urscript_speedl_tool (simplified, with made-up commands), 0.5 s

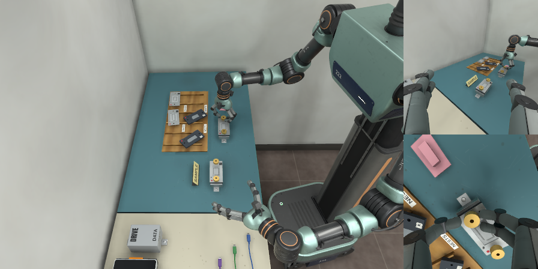R 65 1059 1038, 0 100 0, 84 0 -54, 28, tips 0 -23 129, 12 22 131, -12 22 130. L 72 870 492, -57 18 80, 81 0 58, 126, tips 0 75 145, 12 -74 147, -12 -74 147. Base. Camera 1095, -3 75 66, 100 4 0

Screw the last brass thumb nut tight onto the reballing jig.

right: speedl(in_tool([-0.001, 0.000, 0.000, 0.00, 0.00, -1.06]), a=5)
right: rq_move(198)
right: set_thumb([0.000, 0.000, 0.000])
right: set_index([0.000, 0.000, 0.000])
right: set_middle([0.000, 0.000, 0.000])
left: speedl(in_tool([0.000, 0.000, 0.000, 0.00, 0.00, 0.00]), a=5)
left: rq_move(0)
left: set_thumb([0.000, 0.000, 0.000])
left: set_index([0.000, 0.000, 0.000])
left: set_middle([0.000, 0.000, 0.000])
set_base([0.000, 0.000, 0.000])
